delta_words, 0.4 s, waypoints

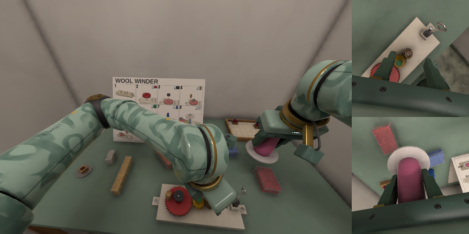R 260 273 255, 5 94 33, -99 1 14, 44. L 93 344 152, 31 94 14, 45 -2 -89, 55. Base. Head 20 35. Camera 452, 0 58 81, 100 0 0

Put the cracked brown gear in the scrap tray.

R right 0 close 10 L right 5 down 60 away 5 close 13 B500500500 E499500
